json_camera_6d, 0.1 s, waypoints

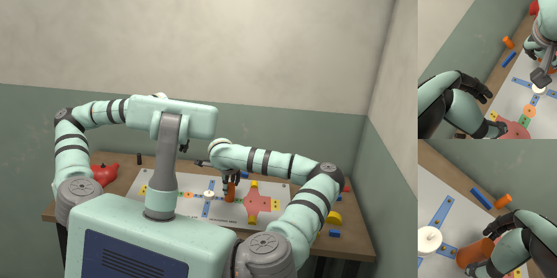R 69 155 1238, -2 88 47, 46 -41 79, 48, tips 13 9 105, 18 69 105, 4 69 105. L -92 42 1168, -4 89 45, -46 38 -80, 42, tips 13 -12 105, 18 -66 106, 3 -66 105. Base. Camera 760, 4 -89 -45
{"right": {"position": [0.069, 0.155, 1.238], "rotation": [-0.886, -0.231, 0.401, 0.463, -0.411, 0.785], "gripper": 0.048, "thumb": [0.013, 0.009, 0.105], "index": [0.018, 0.069, 0.105], "middle": [0.004, 0.069, 0.105]}, "left": {"position": [-0.092, 0.042, 1.168], "rotation": [0.886, 0.238, -0.399, -0.463, 0.384, -0.799], "gripper": 0.042, "thumb": [0.013, -0.012, 0.105], "index": [0.018, -0.066, 0.106], "middle": [0.003, -0.066, 0.105]}, "base": [0.000, 0.000, 0.000]}

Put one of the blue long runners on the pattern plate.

{"right": {"position": [0.069, 0.149, 1.224], "rotation": [-0.886, -0.230, 0.402, 0.463, -0.411, 0.786], "gripper": 0.049, "thumb": [0.013, 0.008, 0.105], "index": [0.018, 0.070, 0.105], "middle": [0.004, 0.069, 0.105]}, "left": {"position": [-0.090, 0.043, 1.171], "rotation": [0.886, 0.237, -0.399, -0.463, 0.384, -0.799], "gripper": 0.042, "thumb": [0.013, -0.012, 0.105], "index": [0.017, -0.067, 0.106], "middle": [0.003, -0.066, 0.105]}, "base": [0.000, 0.000, 0.000]}
